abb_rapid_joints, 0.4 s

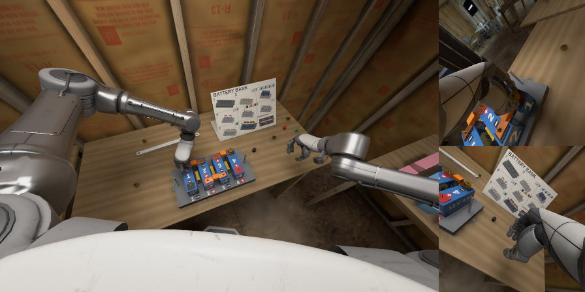R joints 25 79 -58 131 30 -44 51, 504 -301 193, 0 0 -100, 90 44 0, 28, tips 15 29 134, 26 73 135, 7 73 135, -11 43 71. L joints 72 48 -97 110 108 -80 -121, 445 203 127, 0 0 -100, 98 -18 0, 17, tips 16 -34 134, 26 -67 135, 5 -65 134, -11 -47 60. Torso joints 923. Base. Head 5 55. Camera 128 4 761, 57 5 -82, 9 -100 0
T_ROB_R: MoveAbsJ [25.0,78.5,-58.1,131.5,29.9,-43.9,51.1], vmax, fine, tool0;
T_ROB_R: g_MoveTo 28.1;
T_ROB_R: Set_thumb [14.9,28.5,134.2];
T_ROB_R: Set_index [25.7,72.8,135.4];
T_ROB_R: Set_middle [6.7,72.7,135.0];
T_ROB_R: Set_ring [-10.6,43.3,71.4];
T_ROB_L: MoveAbsJ [72.5,47.8,-97.2,109.8,107.9,-79.5,-121.1], vmax, fine, tool0;
T_ROB_L: g_MoveTo 16.6;
T_ROB_L: Set_thumb [15.8,-33.6,133.5];
T_ROB_L: Set_index [25.8,-67.4,135.0];
T_ROB_L: Set_middle [5.3,-65.3,134.0];
T_ROB_L: Set_ring [-11.0,-46.5,60.2];
Set_torso [923.5];
Set_base [0.0,0.0,0.0];
Set_head [5.3,55.1];

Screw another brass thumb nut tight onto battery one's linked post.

T_ROB_R: MoveAbsJ [25.0,78.5,-58.1,131.4,29.9,-43.9,51.1], vmax, fine, tool0;
T_ROB_R: Set_thumb [14.4,28.1,134.1];
T_ROB_R: Set_index [25.8,73.0,135.1];
T_ROB_R: Set_ring [-10.6,43.3,71.5];
T_ROB_L: MoveAbsJ [72.5,47.7,-97.2,109.7,107.9,-79.8,-121.4], vmax, fine, tool0;
T_ROB_L: g_MoveTo 22.8;
T_ROB_L: Set_thumb [15.6,-30.1,133.5];
T_ROB_L: Set_index [25.0,-72.7,135.2];
T_ROB_L: Set_middle [5.2,-70.9,134.3];
T_ROB_L: Set_ring [-11.0,-46.0,60.4];
Set_head [5.4,55.1];
